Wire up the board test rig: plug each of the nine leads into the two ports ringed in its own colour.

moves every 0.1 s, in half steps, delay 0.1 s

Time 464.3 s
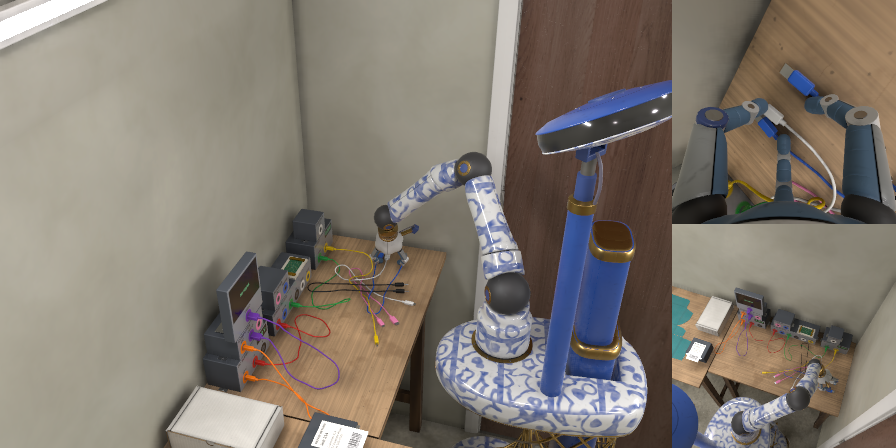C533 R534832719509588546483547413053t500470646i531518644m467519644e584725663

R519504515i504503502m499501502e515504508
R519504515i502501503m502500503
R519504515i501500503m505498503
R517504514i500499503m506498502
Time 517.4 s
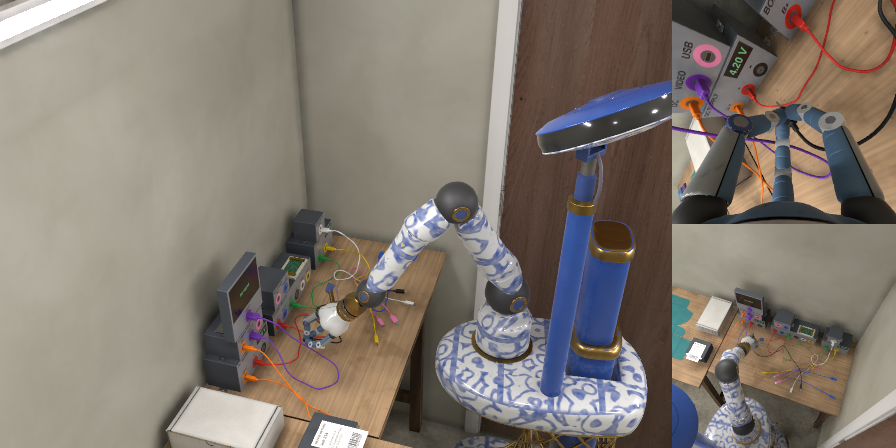C533 R468817605432570521570571488002t500495645i510504646m490504646e562706590

R428556510497514522500e410562499
R440546515497512518500e430556497
R454534513498508513500i479491487e449544499
R468522512
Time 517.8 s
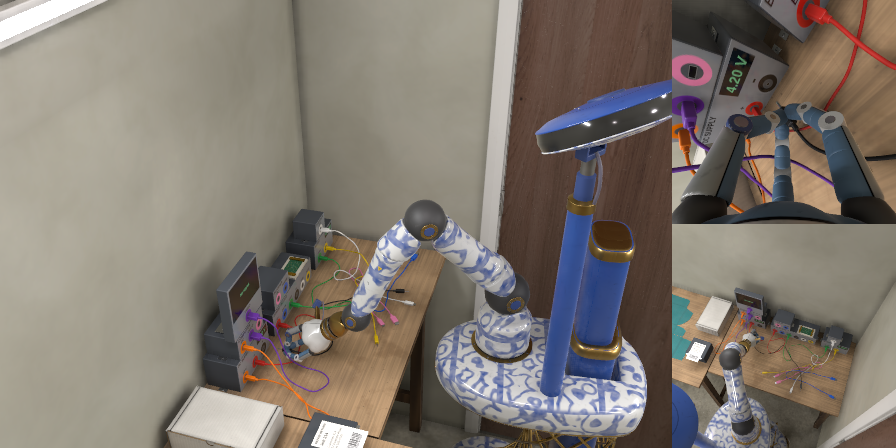C533 R455827607425561526558580482001t500497644i511503646m490503646e544718590

R480514510
R489508506
hold
hold
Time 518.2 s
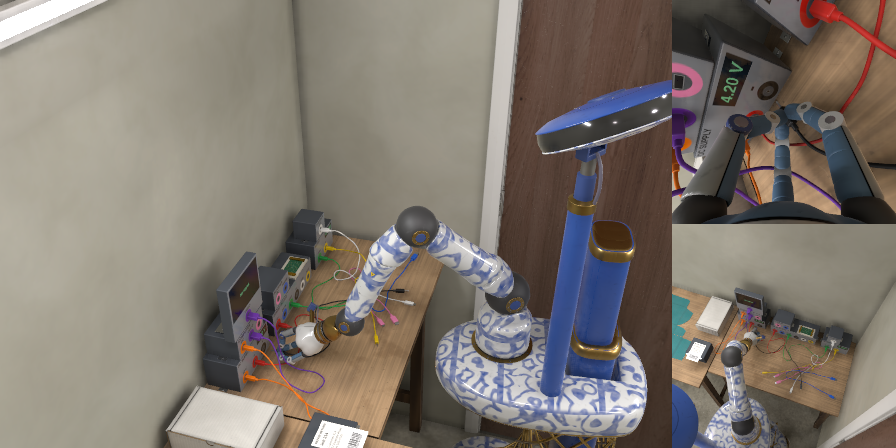C533 R451829608424559526556581481001t500497644i511503646m490503646e540722591

hold
R491500505501500502500
R484498509501498502500
R482498510499498503500
R483498507499498503500
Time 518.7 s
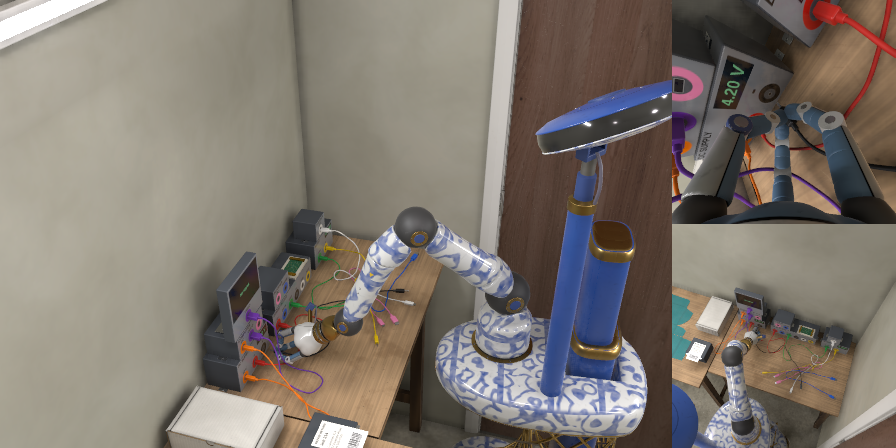C533 R449829609423559526556581482001t500497644i511503646m490503646e539723592

R489500504501498502500
R494500502
R498500501
hold
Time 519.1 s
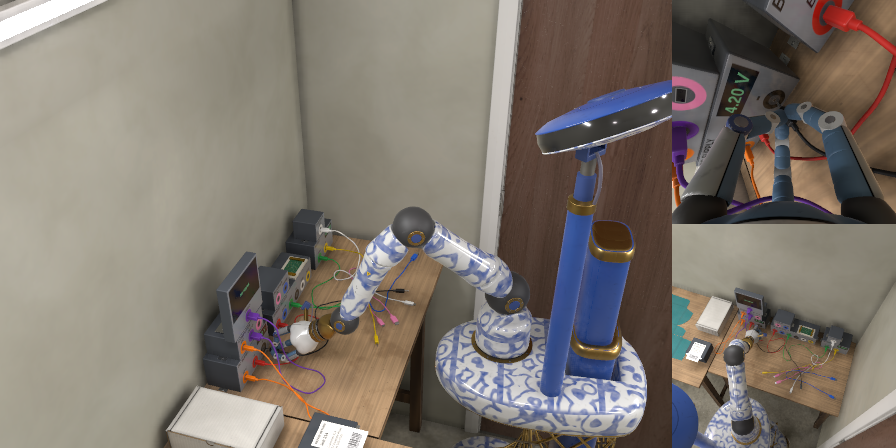C533 R446829610422558525555582482001t500497644i511503646m490503646e538724593

hold
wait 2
R496498501
R492498502499500498500
R490498503
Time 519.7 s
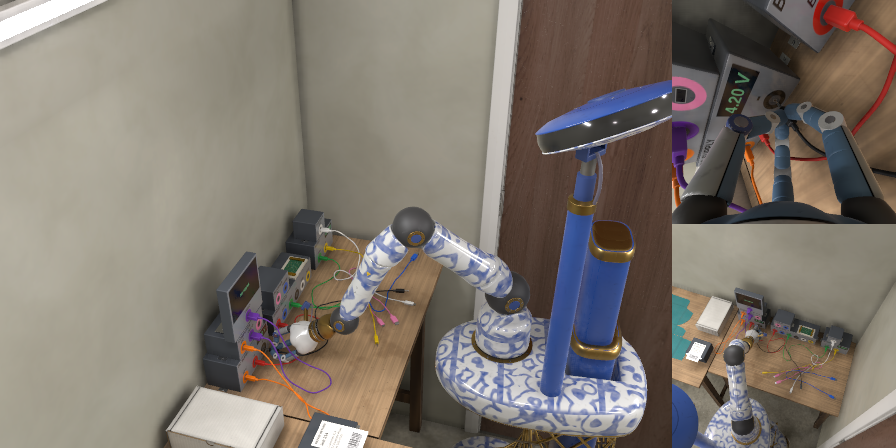C533 R446829610422558525555582482001t500497644i511503646m490503646e538724593

R490498503
R490498503
R489498504
R489500504
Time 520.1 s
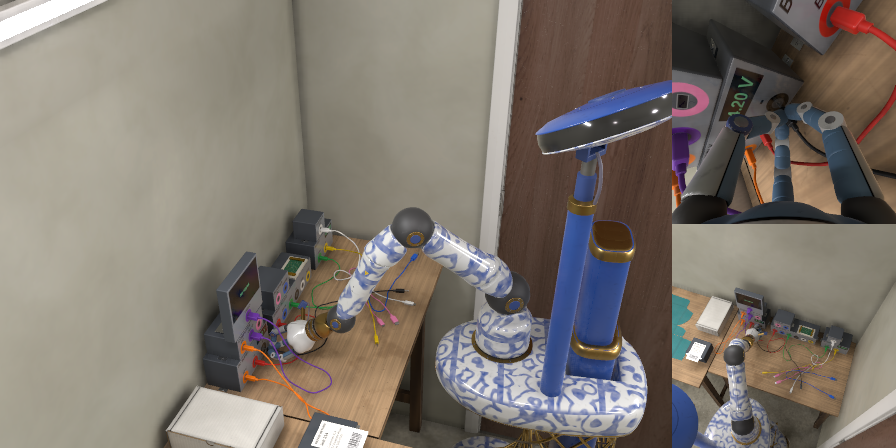C533 R444829611423559525556581482001t500497643i511503646m490503646e537724593

hold
hold
R495500504
hold
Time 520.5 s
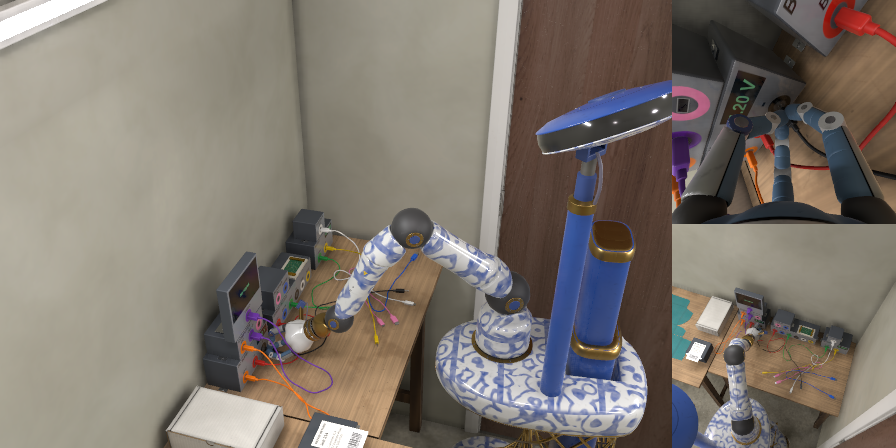C533 R443829611423559525556581482000t500497643i511504646m490503646e537725593

R492500502
R490500503
hold
hold
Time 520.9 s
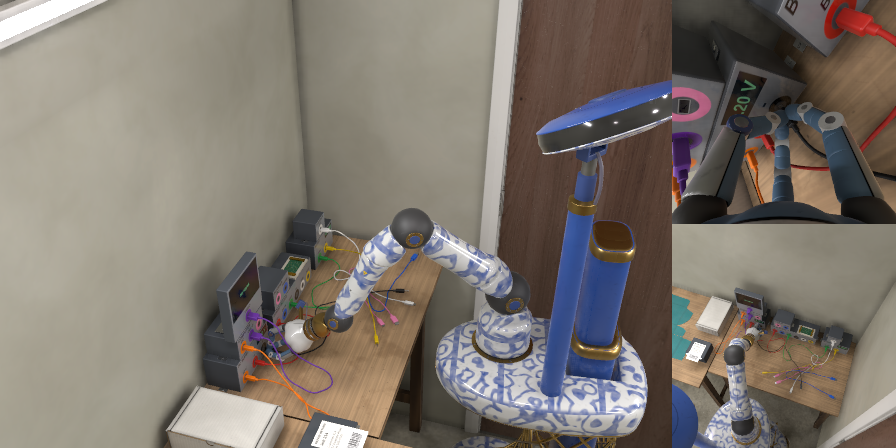C533 R443829611423559525556581482000t500498643i511504646m490503646e537725593

hold
R491500505
hold
hold
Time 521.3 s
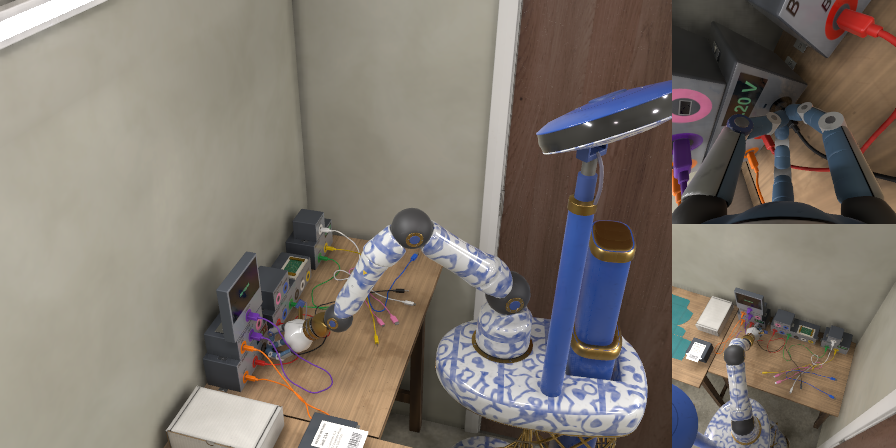C533 R443829611423559525556581482000t500498643i511504646m490503646e537725593

R496502501
R498502501500500500500i481490488m520491487
R498502501t500503498i493497496m507497496
Rt500499500i500501500m500501500
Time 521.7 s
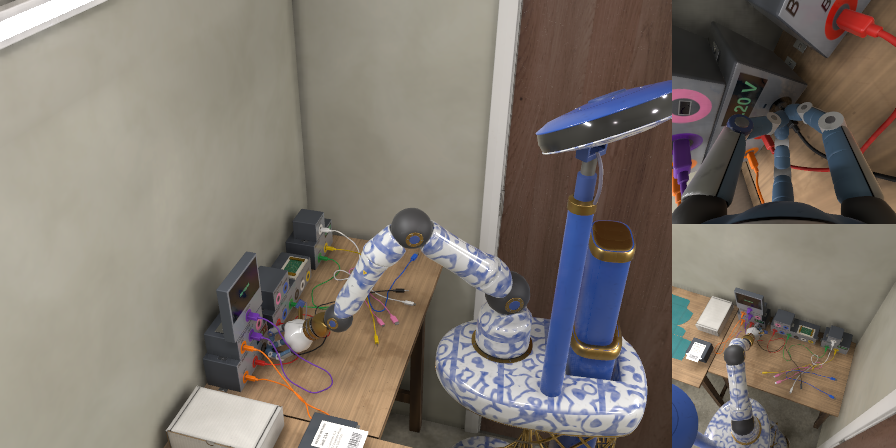C533 R443829611423559525556581482000t500498642i511504646m489503646e537725593

Ri501501500m499501500
R500502500t500498500i501501500m499501500
R506504500502500506500t500497500i502501499m499501499
R513506496504500511500t500491501i505503499m496503499
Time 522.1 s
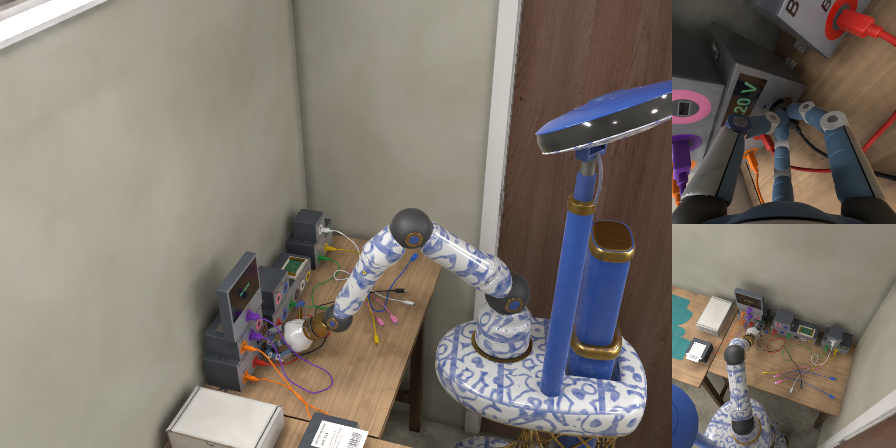C533 R443829611423558525556581482004t500497642i513505646m487504647e537725593

R515506495505500515500t500487503i505504500m496505500
R517506495505500515500t500489503i502503501
R515508495505502515500t500493503m500503501
R515508495505500515500t500499502m503500501
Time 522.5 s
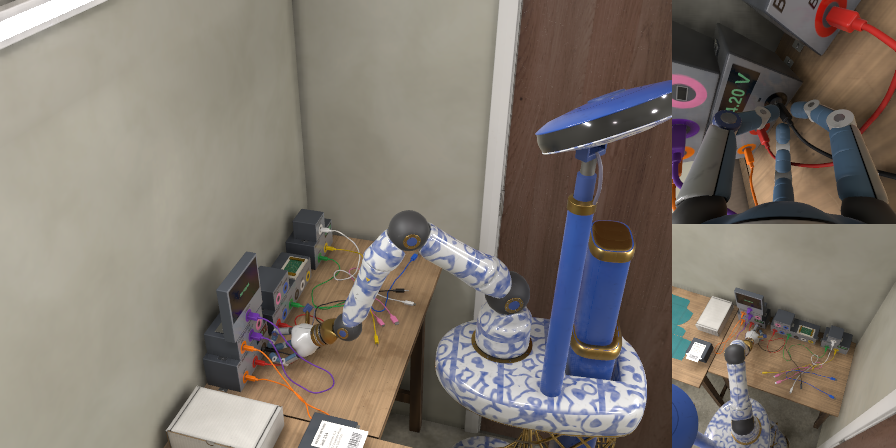C533 R446830611417549527547587485019t500484645i517508646m483508646e535726594

R515508495505500515500t500501499i496499498m505498498
R515506495505500515500t500514493i482490490m518490489
R510504497t500502499i497499499m504498498
R504502499t500510496i487493493m513493493
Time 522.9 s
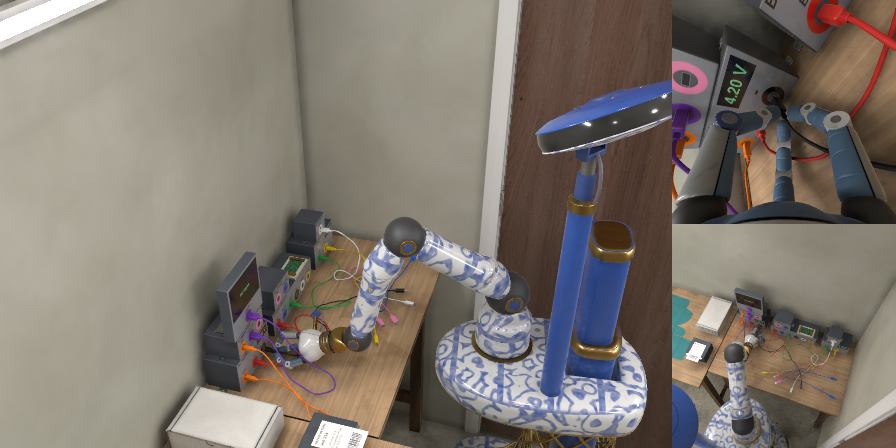C533 R449831609413540528538592488002t500490643i508504642m492504642e533730592

Rt500514492i481490487m520490486
Rt500519488i476487481m525487480
Rt500525482i470484471m531483470
Rt500525481i469484470m532483469
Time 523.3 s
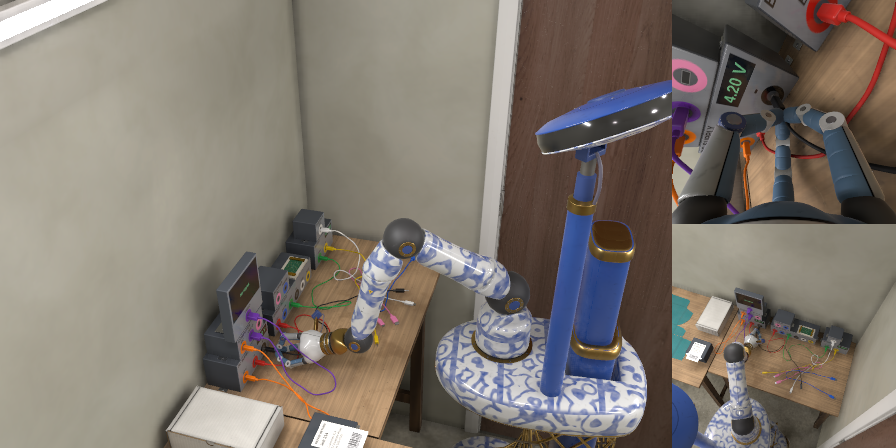C533 R449831609413539529537592488000t500492643i507503642m494502642e532731592

hold
Rt500524482i469484470
Rm532484469
hold
R500496500
R498494501
R494496502
R491498505
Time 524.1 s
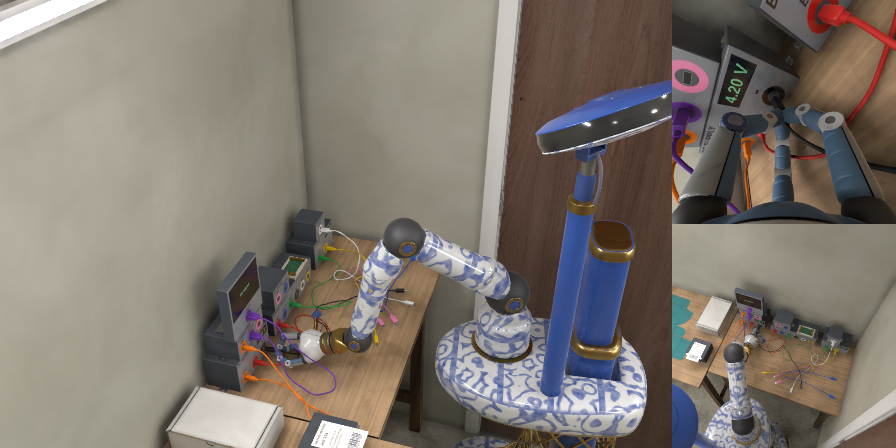C533 R449831609413539529538592488000t500494642i507502642m494501642e532730592

R487498506
R483498507
R481498506t500524482
R478498509
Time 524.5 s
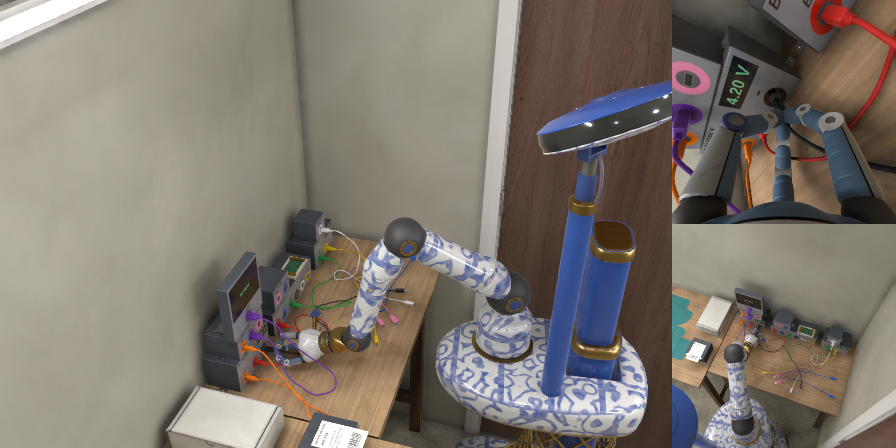C533 R448831609413540528538592488000t500495642i507502642m494502642e532730592

R476498510
R474496510
R478496509
hold
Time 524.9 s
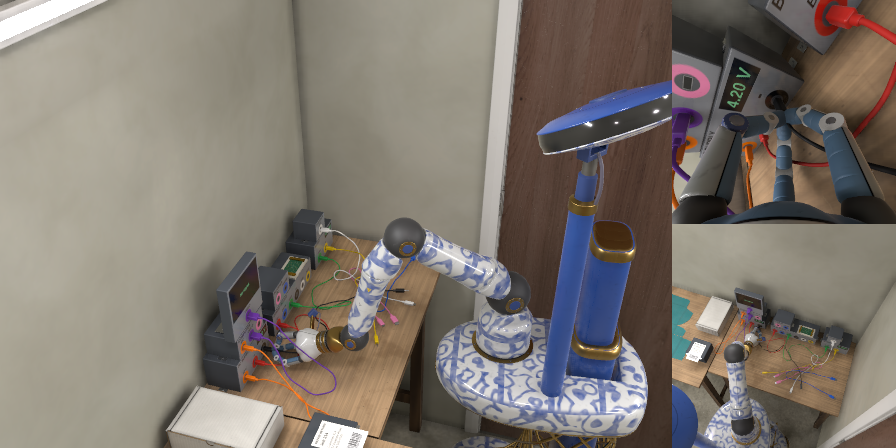C533 R446830610413540528538592488000t500496641i506504642m494504642e532731592

hold
R485498507t500518486i472483474m529483473
R491498505t500506496i485491489m515490489
R493498504t500490504i503501502m496502502
R493498504t500484505i511506504m489506504
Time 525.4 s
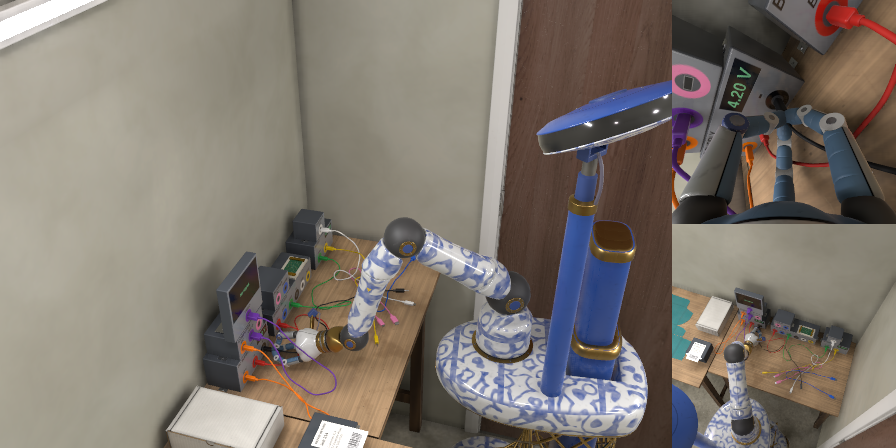C533 R446830610413540528538592488000t500496641i506504642m494504642e532730592

R495496504t500482506i513507505m487507505
R499494503t500482506i512506504m488507504
R510486497t500495502i504502502m494503502
R515474495t500501500m498501500
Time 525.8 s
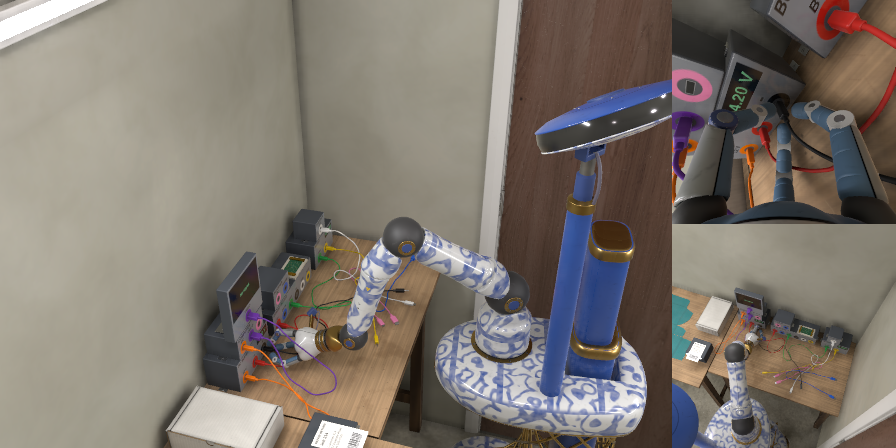C533 R446830611413539529538592488025t500479647i518510647m483510647e532730592

R519468500i498499500m501499500
R525464507
R534460523m502499500
R543458535t500499500i501500500m500500499
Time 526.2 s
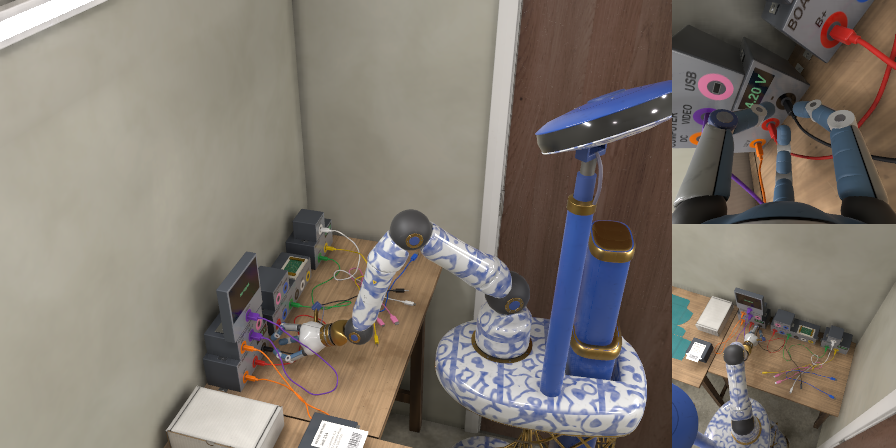C533 R450824610413539529538592488026t500480647i518510647m481511647e537724593

R549460535500504500500
R553464529500510500500m499500500
R563474551499524496500
R570484581498536492500
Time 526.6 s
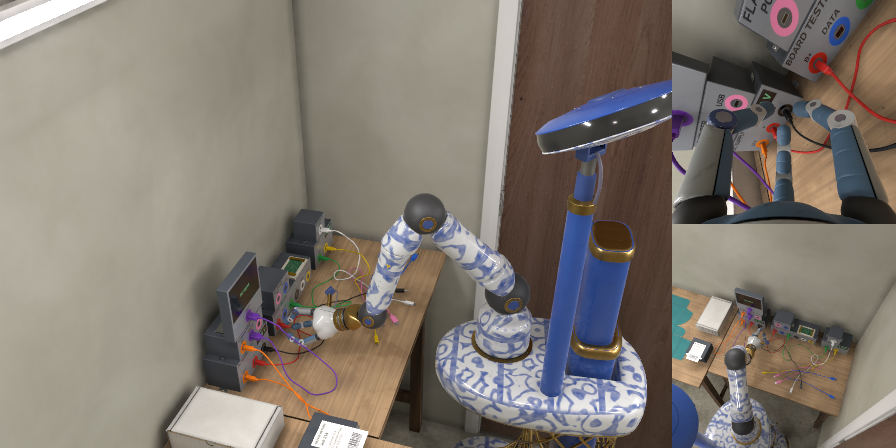C533 R460815617413539531537592487026t500479647i518510647m482510646e546716596

R569494600495544491500
R567500605495546491500i500500499
R564504608495548491500
R562504608495548491500
